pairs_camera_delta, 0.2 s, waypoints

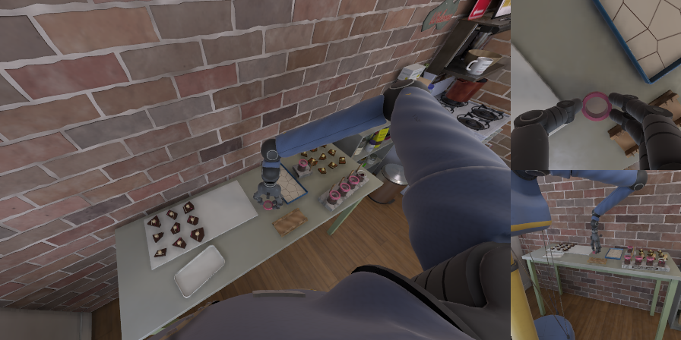R 67 174 939, 1 65 76, 98 13 -12, 43, tips 0 -34 176, 15 30 177, -15 34 178. Base. Camera 878, 0 -65 -76

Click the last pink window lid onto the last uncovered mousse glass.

position x=+33 y=-25 z=-39 rotation rx=+0.0 ry=+2.2 rz=+2.2 grip=-15 thumb thumb_x=+0 thumb_y=+31 thumb_z=-12 index index_x=+0 index_y=-21 index_z=-7 middle middle_x=+0 middle_y=-27 middle_z=-8 | base forward=+0 left=+0 turn_left=+0.0
